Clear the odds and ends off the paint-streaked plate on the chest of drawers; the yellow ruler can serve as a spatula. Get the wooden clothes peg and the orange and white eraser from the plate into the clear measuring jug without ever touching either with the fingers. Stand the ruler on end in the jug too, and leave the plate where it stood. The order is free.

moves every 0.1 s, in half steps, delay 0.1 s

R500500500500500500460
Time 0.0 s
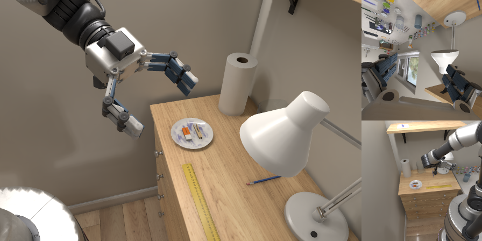C544 R498567326572544445564489576120e430488301

R495514497506506502460
R486536490517518507460
R480552488525526509460
R478556488527530507460
R475552491525530507460
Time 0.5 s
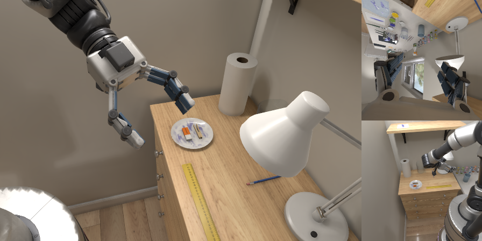C544 R495575324562553443574483565094e431488302

R475550493523530506460
R476546496521528506466
R476544498521530506500
R475542500522530504500
R475542501522532504500
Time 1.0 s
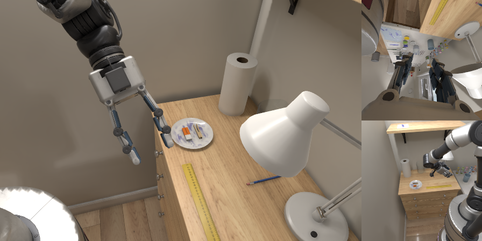C544 R489587323544567440589476539048e434489305

R474540503522532504500
R473538507522532504500
R473536507520534503500
R475534510518534503500
R477532510518534503500
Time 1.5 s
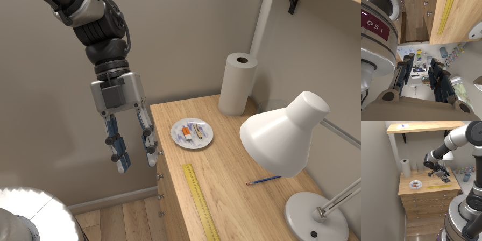C544 R482597324525579444596475506046e437490307

R478530513518532501500
R478530513516534500500
R479528515516534502500
R481528518516536502500
R483524518515536500500
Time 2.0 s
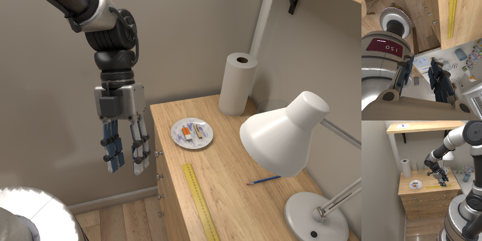C544 R477605328508587452594477474046e440491309

R482524520515536500500
R484522521512534501500
R486522521512534501500
R488520522512534501500
R489518524513536499500
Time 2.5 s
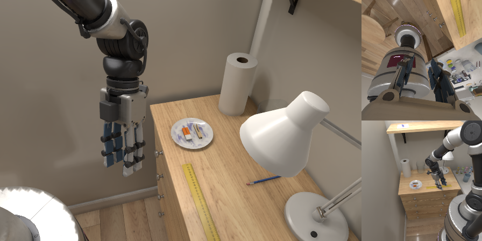C544 R472611333492593463579483441046e444493311

R491518525513536499500
R493518525510538501500
R493516525510538501500
R495514526510536501500
R498514524510536501500
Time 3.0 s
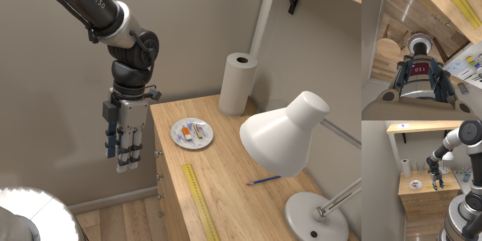C544 R470615339483595475557489419046e446494311

R500514525508536500500
R503514526508536500500
R503512526508536502500
R506510524508538502500
R506510524506538502500
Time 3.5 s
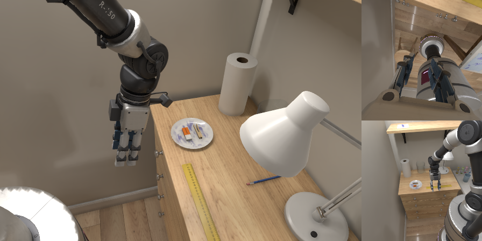C544 R470619346476596489528496404046e450495312

R508510525506536500500
R510510525506536500500
R512508524506536502500
R515508523506538502500
R517508523506538502500
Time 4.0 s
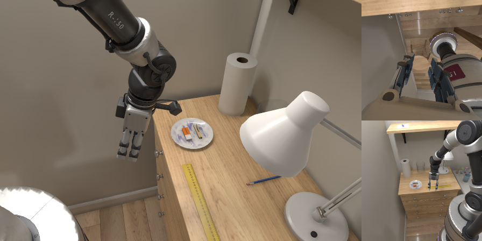C544 R473621352473596502495501400046e453496313

R517510521506538502500
R521508520505538503500
R521508520505538503500
R523508521503538503500
R522508518503538503500
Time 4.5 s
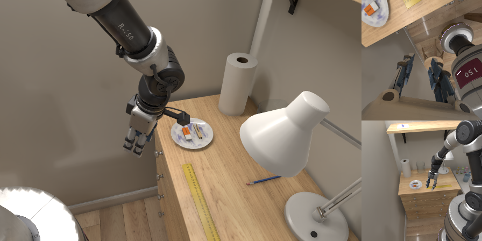C544 R478623358474595515461504408046e456498313

R524506517504538501500
R525506513504538501500
R527506514503538503500
R528506512503538505500
R530506512503536503500
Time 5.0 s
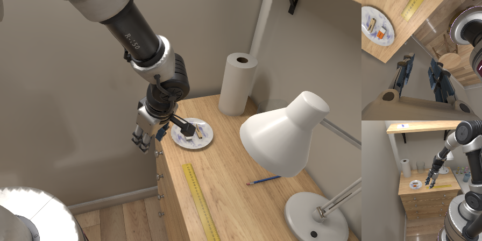C544 R485625362479594527430505429046e460500313

R531506508503538503500
R531506508503538503500
R533508507503538505500
R534508505503538505500
R532506503503538505500
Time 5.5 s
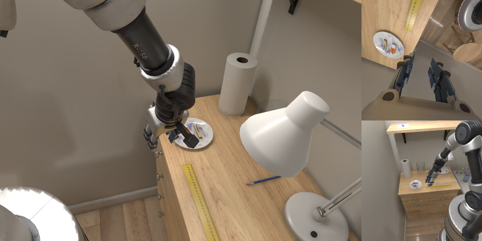C544 R494627364486593535410503457046e464501313

R533506501503536503500
R534506499503536503500
R536508497503536505500
R525506499501526504500
hold
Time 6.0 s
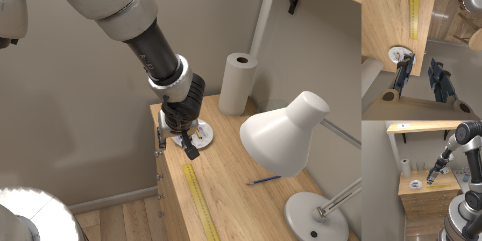C544 R501629364494591540401500484046e466502312

R502500501500504500500
hold
hold
R508516500492496498500
R518536501483494495500
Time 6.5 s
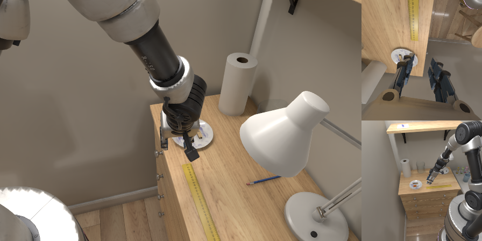C544 R503630364495592539401500487046e467503313

R528558503474492495500
R534570503469490494500
R537578502465488493500
R537578502465488491500
R532580503469490492500
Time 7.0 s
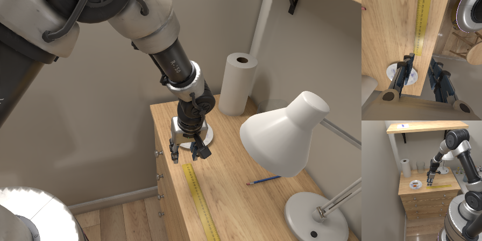C544 R511647365498599512403500478046e476517326

R525580500477494494500
R515570500486496496500
R506560500
R502540501
R500526500
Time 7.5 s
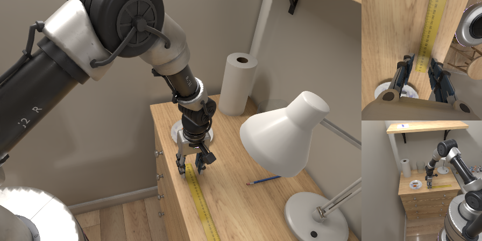C544 R515664365500600500403500474046e481530334

R500510500
R498504499498500499500
hold
hold
hold
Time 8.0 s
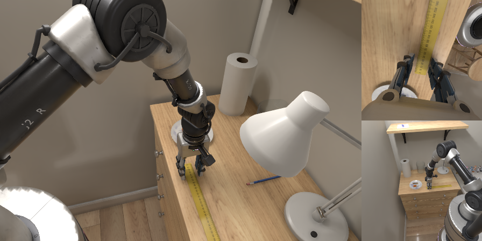C544 R515665365500600500403500474046e481532335

R498504499500500500460
R498504499500500500460
R500504500500500500460
R502504501501500498460
R502504501501500498465
hold
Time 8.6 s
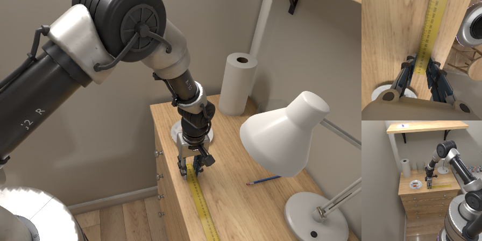C544 R515665365500600500403500474033e481532335

hold
hold
hold
hold
R500484500500498500500
R496464499500496500500
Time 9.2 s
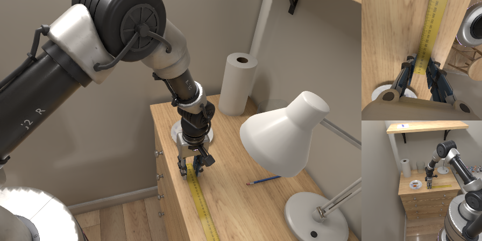C544 R515665365500600500403500474033e481532335

R488448499500488500500
R482450499500480500500
R475458501500472500500
R469468500500466500500
R467474499498464499500
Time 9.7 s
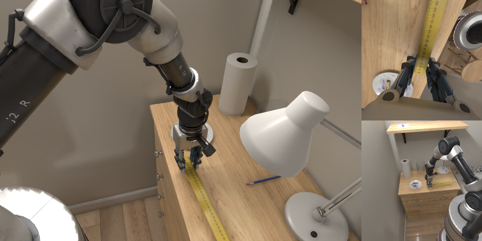C544 R511655365501600501408501461033e476523332

R467476499498464499500
R466476501499464502500
R466476501499462502500
R466476501500462500500
R465476501500462500500
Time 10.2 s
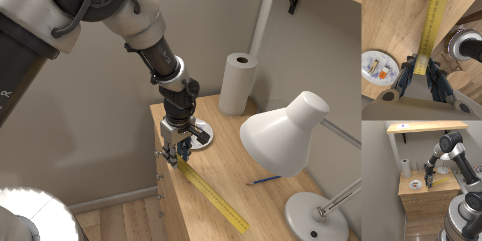C544 R503648365501600500425501434033e470516331

R467476499500464500500
R469478500500466500500
R473482499498472501500
R479486501498478501500
R490492499500488500500
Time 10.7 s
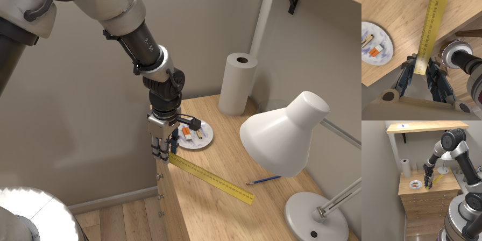C544 R494642365500600500450500413033e463510329

hold
R500500500500500500500
hold
hold
hold
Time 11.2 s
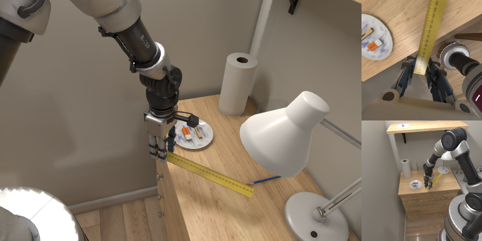C544 R493641365500600500454500411033e463510329

R482494514501494502500
R461490529502486507500
R440484544505480512500
R430482552506476516500
R427480557506474516500
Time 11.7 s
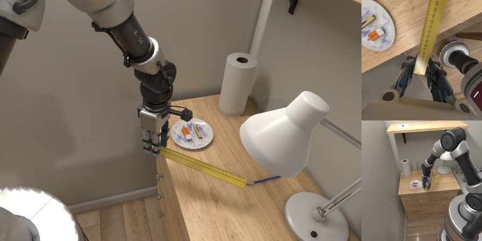C544 R484639371495600502463500407033e458509331

R429480557508474517500
R435480557508472517500
R440482554507472519500
R444484555507472519500
R448484554507474519500
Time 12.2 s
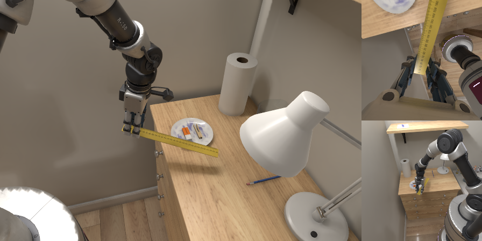C544 R467634385479598504487502401033e453510336

R457486553508474517500
R469490547508476517500
R486502538506480516500
R503510526506486516500
R517516515505492514500
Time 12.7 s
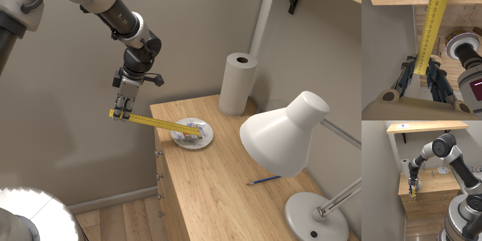C544 R459632397464593503507506400033e455517342

R521518506506496510500
R516524502504500499500
R510528501506502491500
R505530503506502487500
R507528504505502489500
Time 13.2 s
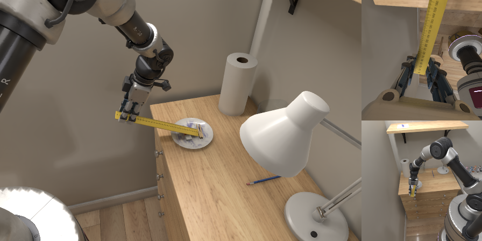C544 R462637398461592507509511401033e458521344

R510518503
R512506503505502497500
R510498501514504502500
R509496496524506502500
R511496482530504504500
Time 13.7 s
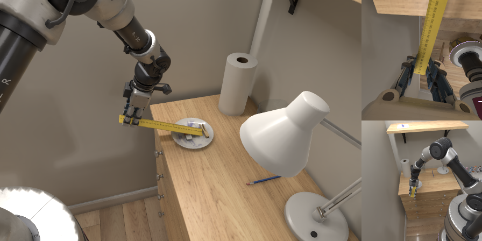C544 R465641399465593515507519402033e460519342

R516496471528500503500
R517496467518494503500
R518494465508488502500
R522494458502480501500
R524494449500474500500
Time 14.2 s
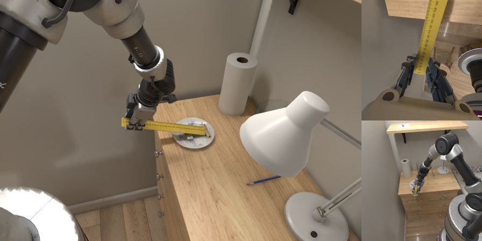C544 R468640393462588530509535407033e464516336

R524498449494474498500
R520502458490476497500
R516506463489476495500
R515506467488476492500
R510512480480480488500
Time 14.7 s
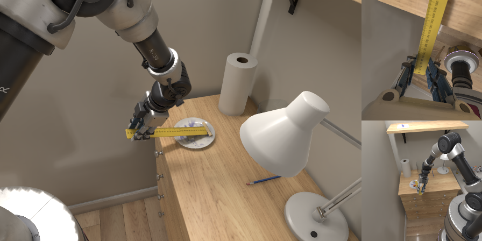C544 R474640380459590515532530410033e468517333

R501518502474488483500
R488520538470502480500
R478516567472514482500
R478514573479522486500
R485516562489522489500
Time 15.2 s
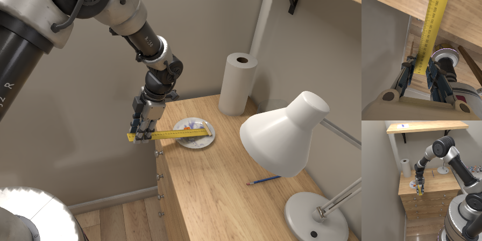C544 R473643385470595495537506407033e462522342

R494516536498514491500
R495522511503504490500
R488540497507500481500
R481554493509500473500
R483540495505500481500
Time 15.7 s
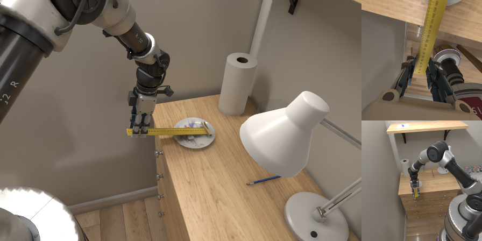C544 R470650393480598494528500404033e458526348

R492516498502500492500
hold
hold
R500498500
hold
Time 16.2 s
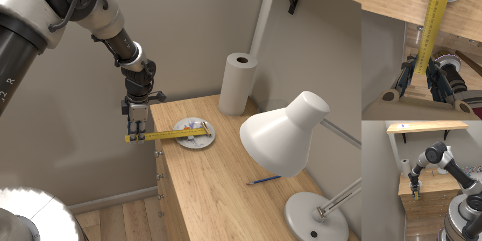C544 R468655392488599497527500404033e455526349

R500500500501500498500
R498504499502500492500
R496504499504500485500
R501488498505498481500
R505468495505498481500
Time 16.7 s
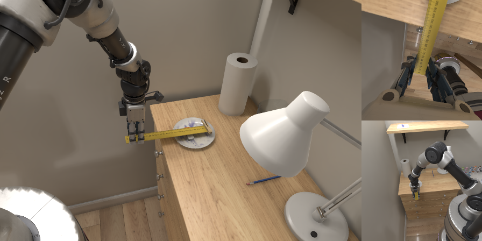C544 R468655392497600499528500404033e452523349

R517444492504496486500
R526428488502494492500
R543426480501494496500
R558436468501492498500
R574448456498492499500
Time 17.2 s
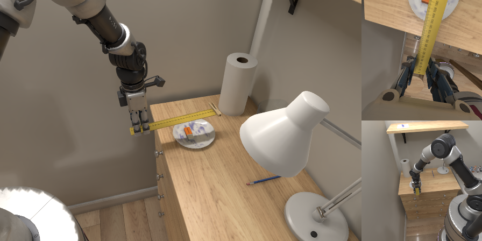C544 R475640389504600502532501405033e450514341

R586456451498490499500
R593460448501490498500
R591464448501490498500
R591468456499492498500
R594476465496492499500
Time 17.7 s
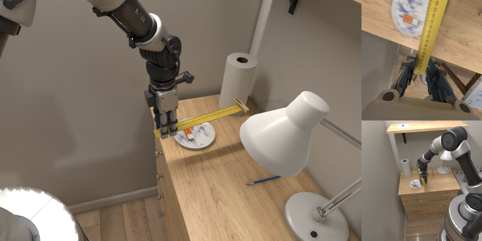C544 R499628375504600502541501409033e460507328

R596488480494494498500
R591498493492498498500
R589504501491500495500
R582506502489500495500
R568502500483500493500
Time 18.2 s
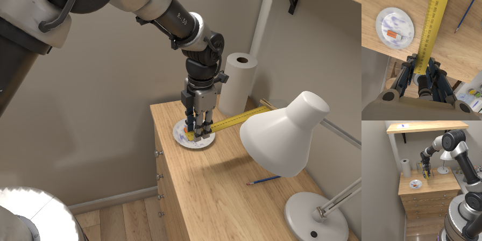C544 R523627373505600495543493410033e471516329

R548498498477498492500
R525494499472496488500
R511492497466496487500
R503490495462496486500
R501490496464496488500
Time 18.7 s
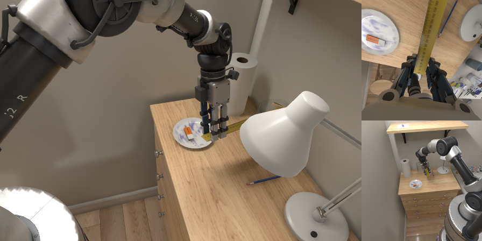C544 R530625372514594470543467416033e473526337

R501492498470496490500
R502492499475496491500
hold
hold
R499500498500500500500
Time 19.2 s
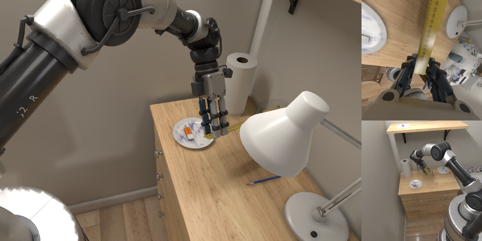C544 R530624372520587454543450425033e472531343

hold
R500500500
hold
hold
hold
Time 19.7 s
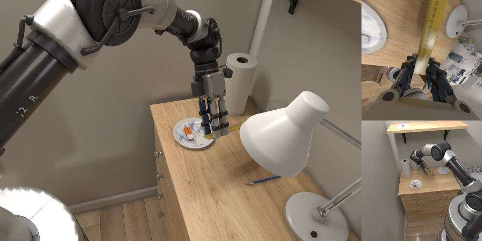C544 R530624371520587454543450425033e472531343

hold
hold
hold
R473496499505502503500
R445488496512504509500
R417482494521506514500
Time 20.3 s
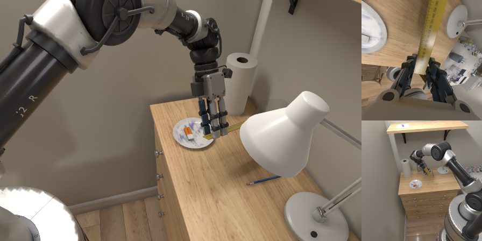C544 R527624371518588456543453423033e469527341

R399482498524510517500
R390488499524510519500
R388490507519510522500
R388502517513510520500
R389512528511512520500
